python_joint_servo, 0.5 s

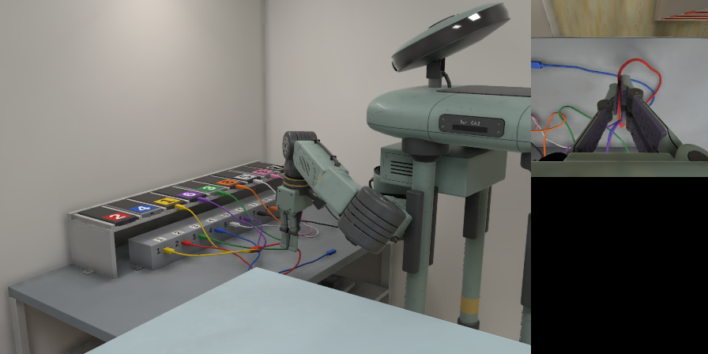R joints -116 102 57 144 -120 -94 -39, 435 157 77, 11 1 -99, -10 100 0, 2. Torso joints 588. Base. Camera -457 1178 570, 67 -70 -23, -73 -69 -2
arm.servo_j([-2.033, 1.773, 0.997, 2.512, -2.089, -1.634, -0.674])
arm.gripper.move(0.002)
torso.move(0.588)
base.move(0.000, 0.000, 0.000)

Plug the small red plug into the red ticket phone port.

arm.servo_j([-2.047, 1.771, 0.979, 2.508, -2.116, -1.658, -0.662])
arm.gripper.move(0.000)
